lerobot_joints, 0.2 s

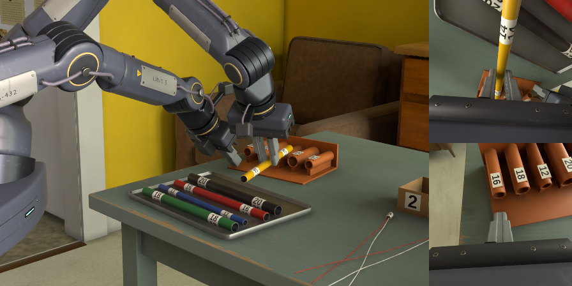R joints -54 95 9 34 -35 27 17, 463 458 799, 37 57 -73, 84 -54 1, 0. L joints -2 45 3 85 -60 63 -64, 561 291 858, 11 47 -88, -98 21 -1, 13. Torso joints 456. Camera 737 -1011 1236, -20 94 -26, 98 21 0
{"right_j1.pos": -53.8, "right_j2.pos": 94.9, "right_j3.pos": 9.3, "right_j4.pos": 34.1, "right_j5.pos": -35.0, "right_j6.pos": 27.5, "right_j7.pos": 17.2, "right_grip.pos": 0, "left_j1.pos": -1.7, "left_j2.pos": 44.6, "left_j3.pos": 2.9, "left_j4.pos": 85.5, "left_j5.pos": -59.6, "left_j6.pos": 62.9, "left_j7.pos": -63.9, "left_grip.pos": 12, "t1.pos": 455.8}

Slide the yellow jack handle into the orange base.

{"right_j1.pos": -53.7, "right_j2.pos": 96.0, "right_j3.pos": 9.6, "right_j4.pos": 33.0, "right_j5.pos": -34.9, "right_j6.pos": 28.2, "right_j7.pos": 16.5, "right_grip.pos": 0, "left_j1.pos": 0.4, "left_j2.pos": 44.2, "left_j3.pos": 3.6, "left_j4.pos": 89.2, "left_j5.pos": -63.8, "left_j6.pos": 56.0, "left_j7.pos": -69.6, "left_grip.pos": 0, "t1.pos": 455.3}
